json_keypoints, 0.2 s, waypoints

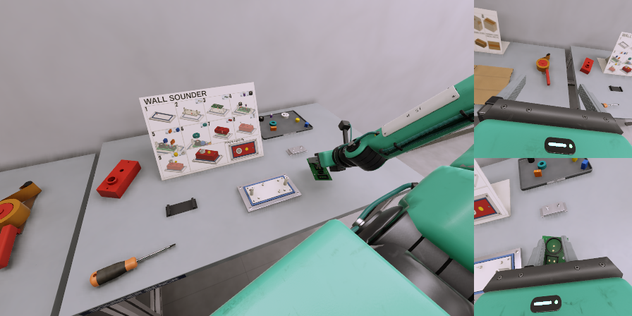R 386 -574 77, 67 -22 -72, -31 -95 0, 34. L 442 456 334, 83 -25 -50, -30 -95 -2, 110. Base. Head -34 43. Camera 122 -46 553, 61 -41 -68, -55 -83 0
{"right": {"points": [305.9, -548.1, 162.7, 394.1, -548.3, 77.0, 377.3, -599.6, 76.8]}, "left": {"points": [342.2, 485.5, 393.4, 422.4, 393.7, 332.0, 461.3, 517.7, 335.0]}, "base": [0.0, 0.0, 0.000], "head": [-0.587, 0.742]}

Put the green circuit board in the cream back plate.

{"right": {"points": [306.6, -544.5, 165.9, 391.3, -545.8, 80.3, 388.4, -565.6, 80.1]}, "left": {"points": [342.0, 485.5, 393.3, 422.3, 393.7, 332.1, 461.2, 517.7, 335.0]}, "base": [-0.1, 0.0, 0.000]}
